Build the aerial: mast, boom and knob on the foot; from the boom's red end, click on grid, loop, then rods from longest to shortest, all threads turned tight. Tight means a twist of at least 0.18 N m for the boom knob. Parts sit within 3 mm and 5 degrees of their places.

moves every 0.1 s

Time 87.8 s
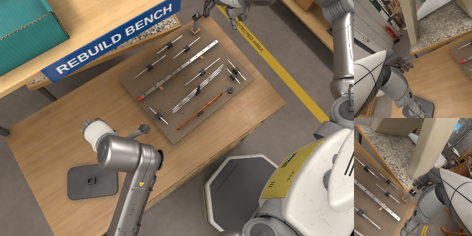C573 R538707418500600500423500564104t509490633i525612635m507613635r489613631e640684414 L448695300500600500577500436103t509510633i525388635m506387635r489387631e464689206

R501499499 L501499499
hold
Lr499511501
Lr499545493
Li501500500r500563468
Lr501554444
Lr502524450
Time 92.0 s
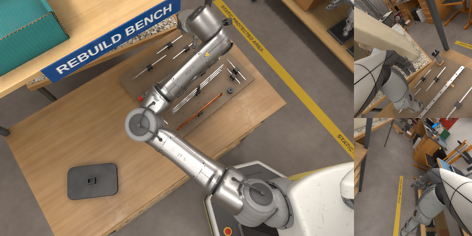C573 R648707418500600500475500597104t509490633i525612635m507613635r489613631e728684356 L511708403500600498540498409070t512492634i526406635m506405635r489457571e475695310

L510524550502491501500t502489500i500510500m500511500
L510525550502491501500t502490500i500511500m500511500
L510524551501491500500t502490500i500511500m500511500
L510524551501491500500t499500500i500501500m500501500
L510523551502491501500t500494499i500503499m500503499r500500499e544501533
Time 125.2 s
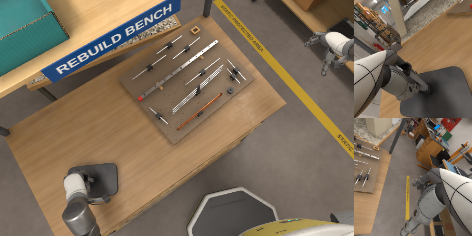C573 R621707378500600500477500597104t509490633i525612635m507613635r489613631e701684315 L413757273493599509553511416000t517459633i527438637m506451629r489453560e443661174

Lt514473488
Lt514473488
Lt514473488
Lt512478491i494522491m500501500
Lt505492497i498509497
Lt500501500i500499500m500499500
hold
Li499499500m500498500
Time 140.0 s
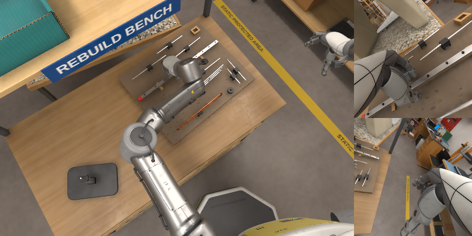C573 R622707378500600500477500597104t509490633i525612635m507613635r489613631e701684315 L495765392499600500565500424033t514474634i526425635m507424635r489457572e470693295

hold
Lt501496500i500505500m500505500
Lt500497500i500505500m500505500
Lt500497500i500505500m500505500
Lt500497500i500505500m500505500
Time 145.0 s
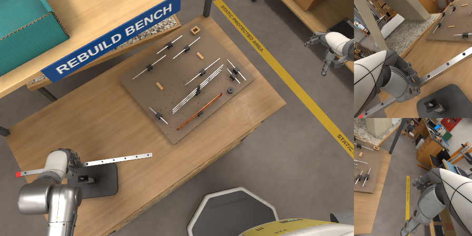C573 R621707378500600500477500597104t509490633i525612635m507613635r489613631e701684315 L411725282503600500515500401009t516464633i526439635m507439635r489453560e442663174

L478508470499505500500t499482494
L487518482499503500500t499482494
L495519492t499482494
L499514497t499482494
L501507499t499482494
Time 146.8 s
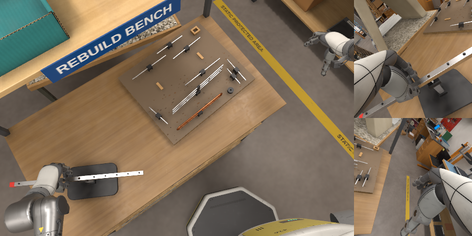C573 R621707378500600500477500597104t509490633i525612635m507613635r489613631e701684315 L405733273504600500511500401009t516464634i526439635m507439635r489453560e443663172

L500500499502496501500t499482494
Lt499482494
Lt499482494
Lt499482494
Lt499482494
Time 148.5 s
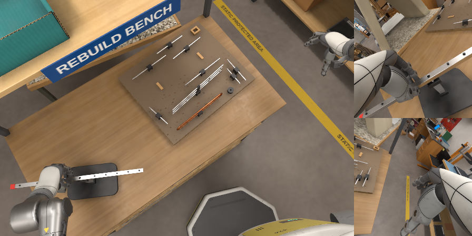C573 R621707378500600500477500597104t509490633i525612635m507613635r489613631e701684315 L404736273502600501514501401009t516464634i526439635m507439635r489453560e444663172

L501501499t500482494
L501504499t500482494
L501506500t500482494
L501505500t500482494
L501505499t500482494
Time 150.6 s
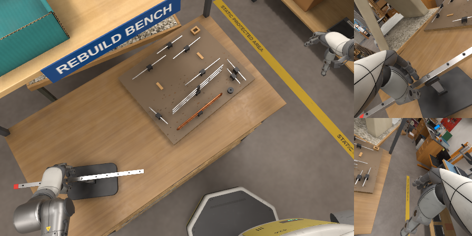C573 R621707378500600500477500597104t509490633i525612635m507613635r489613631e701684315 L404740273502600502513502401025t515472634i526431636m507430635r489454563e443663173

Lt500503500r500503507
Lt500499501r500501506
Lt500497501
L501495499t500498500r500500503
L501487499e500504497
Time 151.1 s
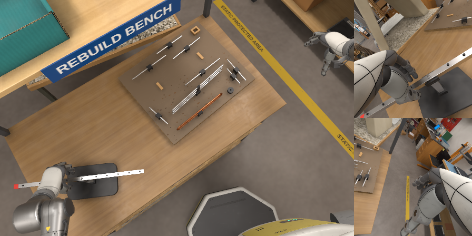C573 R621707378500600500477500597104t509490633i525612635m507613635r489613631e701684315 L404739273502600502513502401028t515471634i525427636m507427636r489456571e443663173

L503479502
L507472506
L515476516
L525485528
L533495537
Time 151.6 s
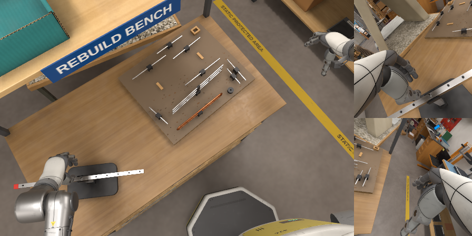C573 R621707378500600500477500597104t509490633i525612635m507613635r489613631e701684315 L412729282502600502514502401028t515472634i525427636m507427636r489456571e443663173

L537501540
L540504541
L542505541
L542505540500499500500
L543505539
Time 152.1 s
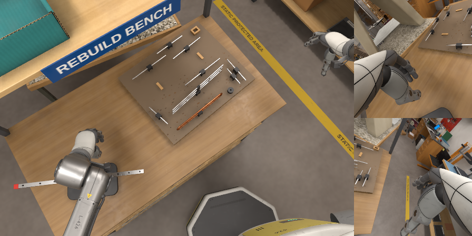C573 R621707378500600500477500597104t509490633i525612635m507613635r489613631e701684315 L432732304502600501514501401028t515472634i525427636m507427636r489456571e436663189

L544504539
L545505537
L546505536501500501500
L546505535e495505549
L547505534
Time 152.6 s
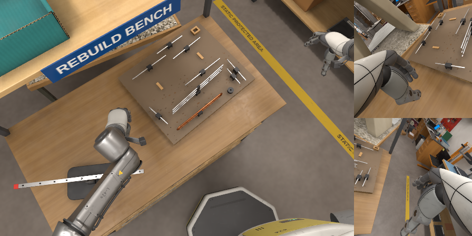C573 R621707378500600500477500597104t509490633i525612635m507613635r489613631e701684315 L453735321501600501515501401028t515472634i525427636m507427636r489456571e432666211

L548504534
L548505532
L548505531500500500500
L549505530
L551505530e513508556
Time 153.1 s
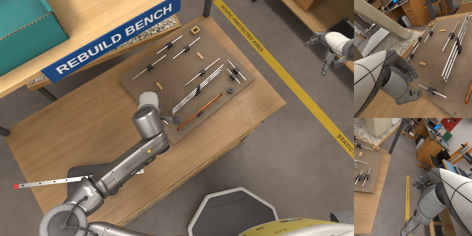C573 R621707378500600500477500597104t509490633i525612635m507613635r489613631e701684315 L481738340501600501515500401028t515472634i525427636m507427636r489456571e433670238

L551505528e518507556
L551504527e521507554
L552504525500499500500e524509553
L553504524e528508552
L553505524e532509551
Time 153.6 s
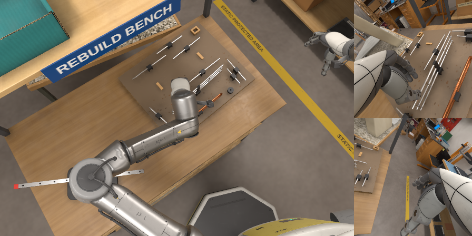C573 R622707378500600500477500597104t509490633i525612635m507613635r489613631e701684315 L508741355501600500516500401028t515472634i525427636m507427636r489456571e445673266

L553505523501500501500e534508548
L553506521
L553507519
L553511518
L552515517e544512537
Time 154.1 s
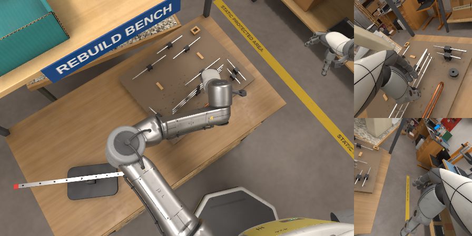C573 R622707378500600500477500597104t509490633i525612635m507613635r489613631e701684315 L535746366500600500516500401028t515472634i525427636m507427636r489456571e463678289

L552518516
L550519515
L543519511500499500500
L531515507
L518509504501500500500
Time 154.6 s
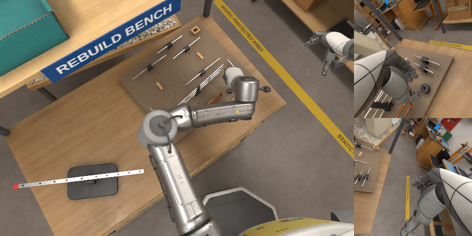C573 R622707378500600500477500597104t509490633i525612635m507613635r489613631e701684315 L556754372500600499517499401028t515472634i525427636m507427636r489456571e484685302

hold
hold
hold
hold
L500499499
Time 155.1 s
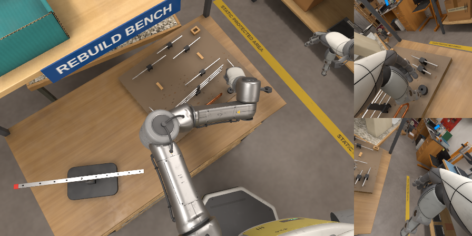C573 R622707378500600500477500597104t509490633i525612635m507613635r489613631e701684315 L558755373500600500516500401028t515472634i525427636m507427636r489456571e485687303

hold
L498499498
hold
hold
hold
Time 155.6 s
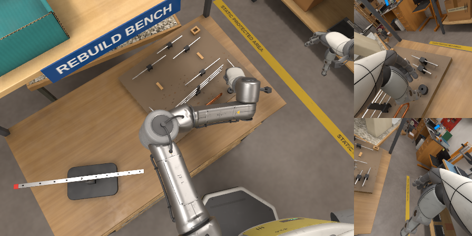C573 R622707378500600500477500597104t509490633i525612635m507613635r489613631e701684315 L558755373500600500516500401028t515472634i525427636m507427636r489456571e485687303

L499508500t500502500i500498500m500498500
L499516501t499505500i500495500m500495500e503509502
L499521500
L499520499
L499517499
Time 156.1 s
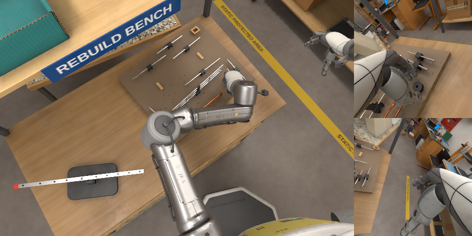C573 R622707378500600500476500597104t509490633i525612635m507613635r489613631e701684315 L558764373500600500516500401037t514476634i525423636m507422636r489456571e486691303

L499512499
L499506498
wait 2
L500499499
Lt500498500i500503500m500502500
Lt501495500i500506500m500506500
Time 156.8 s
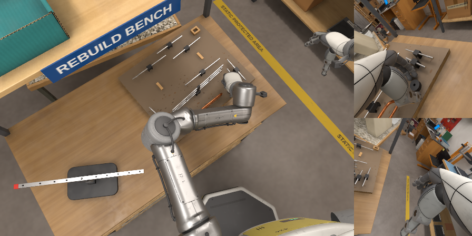C573 R622707378500600500477500597104t509490633i525612635m507613635r489613631e701684315 L558767373500600500516500401037t514476634i525423636m507423636r489456571e486694303

Li500506500
Lt501496501i500506500m500506500
Lt501496501i500506500m500506500
Lt501496500i500506500m500506500
Lm500506500
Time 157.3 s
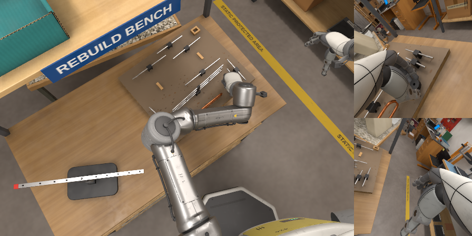C573 R622707378500600500477500597104t509490633i525612635m507613635r489613631e701684315 L558767373500600500516500401022t515471635i526432636m507432636r489456571e486694303

Lt501493499i500503499m499502499
Lt502485496i499506498m499505497r500500498
Lt502478493i498509496m499508495r500500497
L499498499t502478493i498510497m500510496r500500497
L499494499t502479493i498512496m500511496r500500497
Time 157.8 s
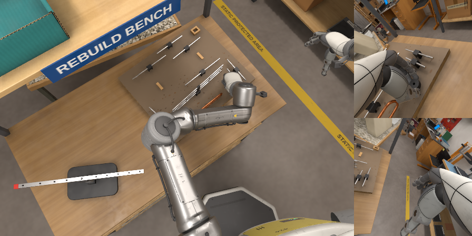C573 R622707378500600500477500597104t509490633i525612635m507613635r489613631e701684315 L558767373500600500516500401019t516468634i526433636m506432635r489456569e486694303

L498488498t502480494r500500497
L492477496500498500500t501480494i498510497r500500497
L484467495500494500500t501480494m499512495r500499497e489478495
L473461491500490500500t501480494r500499497e483473491
L464462488500487500500t501480494i499509497r500499497e478473487
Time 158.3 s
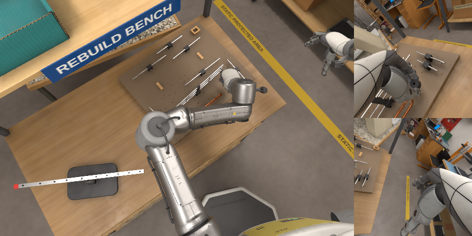C573 R622707378500600500476500597104t509490633i525612635m507613635r489613631e701684315 L553756372500600500522500402018t516468634i525435635m507432636r489456564e481685301

L455471484499484500500t501480494r500499497e475478484
L448480482499481500500t501480494
L446487480499480500500t501480493r500499498
L446489479499480500500t501480493r500499499
L447490477499480501500t501480494e475492479
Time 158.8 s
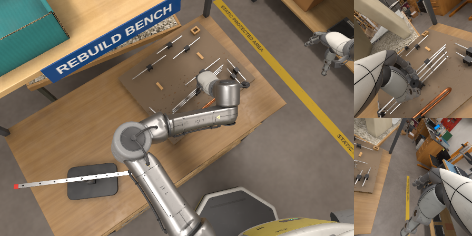C573 R622707378500600500476500597104t509490633i525612635m507613635r489613631e701684315 L526744363501600501554500416017t516467634i526435635m506432636r489454560e466678290

L448491476499479501500t501480494e476490478
L449491475499479501500t500480494e477491477
L449491474499480501500t500480494e476494475
L450491473499480501500t500480494e477494474
L450491472499479500500t500480494e479491473
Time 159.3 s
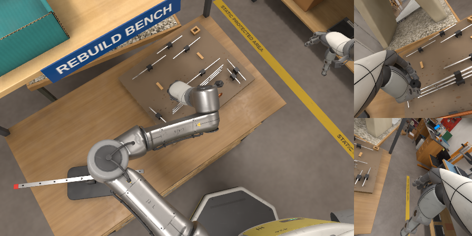C573 R622707378500600500476500597104t509490633i525612635m507613635r489613631e701684315 L500739350501600501580500440017t516467634i526436635m506432636r489454560e453673277

L451491471499479500500t500480494
L452491470499480501500t500480494
L454491469499480501500t500480494
L454491468499479501500t500480494
L454491467499479501500t500480494e485491469
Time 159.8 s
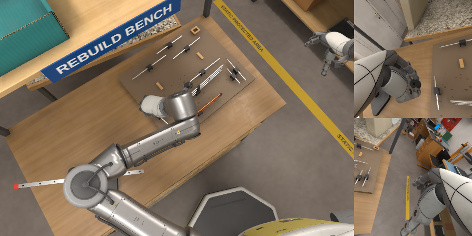C573 R622707378500600500476500597104t509490633i525612635m507613635r489613631e701684315 L476735335500600501596500473017t516467634i526436635m506432636r489454560e442670260

L455491466499480500500t500480494
L456490465499480500500t499480494
L457491463499480501500t499480494i499507498
L457491463499480501500t499480494
L458491462500479500500t499480494
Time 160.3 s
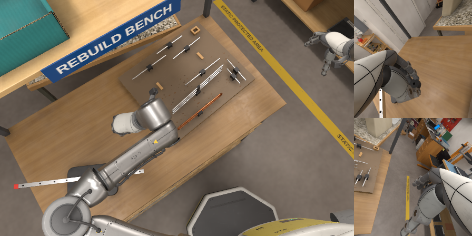C573 R621707378500600500476500597104t509490633i525612635m507613635r489613631e701684315 L456731319500600501600500504017t516467634i526436635m506432636r489454560e435666242

L459490461500479500500t499480493
L460491460499480500500t499480493m500512494
L461491458499480501500t499480493
L461491457499479501500t499481493e498494467
L462490457499479500500t499481494
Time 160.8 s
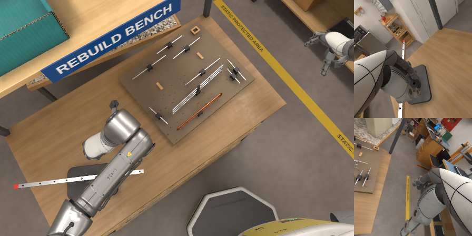C573 R621707378500600500476500597104t509490633i525612635m507613635r489613631e701684315 L433726296500600501590500543017t516467634i526436635m507432635r489454560e432664222

L463490456499480500500t499481494
L465494457499481501500t499480494
L469500460499482501500t498480494
L478511470500487500500t498480494
L487519481500492500500t498480494m499512495
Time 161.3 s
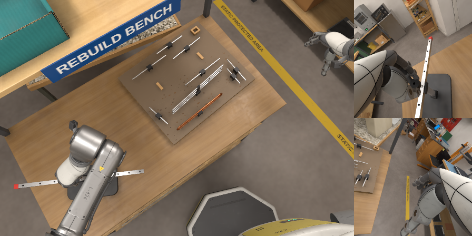C573 R621707378500600500477500597104t509490633i525612635m507613635r489613631e701684315 L416725276501600501572499569017t516467634i526436635m507432635r489454560e433663206

L494519491t498480494
L499514497t498480494
L501508499t498480494
Lt498480494
L501499499t498480494i498507497
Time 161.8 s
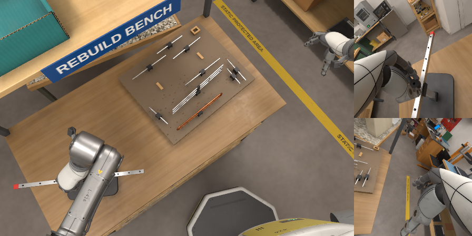C573 R621707378500600500476500597104t509490633i525612635m507613635r489613631e701684315 L414732274500600500570500571017t516467634i526436635m506432635r489454560e433664205

Lt498480494
Lt498480494
Lt498480494m500512495
Lt498480493i499507498
Lt498480493
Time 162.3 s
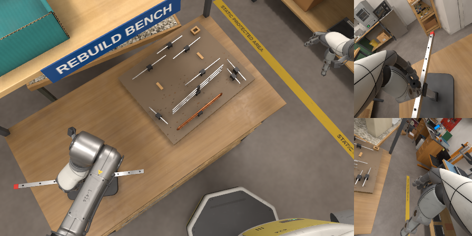C573 R621707378500600500477500597104t509490633i525612635m507613635r489613631e701684315 L414732274500600500570500571017t516468634i525436635m507432635r489454560e433664205

Lt497480493
Lt497480494
Lt497481494
Lt497480494
L502500500t497480494
L502502500t497480494
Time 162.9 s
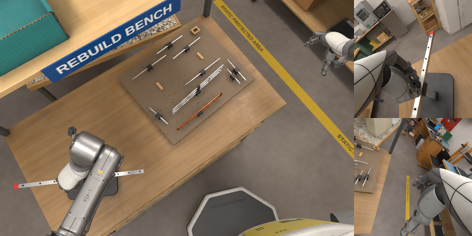C573 R621707378500600500477500597104t509490633i525612635m507613635r489613631e701684315 L415732274500600500570500571017t516468634i526436635m507432635r489454560e433664205

L502504500499499501500t497480494
L501504499t497480494
L501504499500500500500t497480494
L501503499t497480494
L501502499t497480494
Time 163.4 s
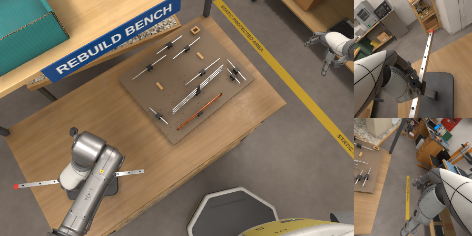C573 R621707378500600500476500597104t509490633i525612635m507613635r489613631e701684315 L415734274500600500570500572017t516468634i526435635m507432635r489454560e432665206

L501502499t497480493
L501503499t497480493
Lt497480493
Lt496480493i498509497
L501499500t496481494
Lt496480494
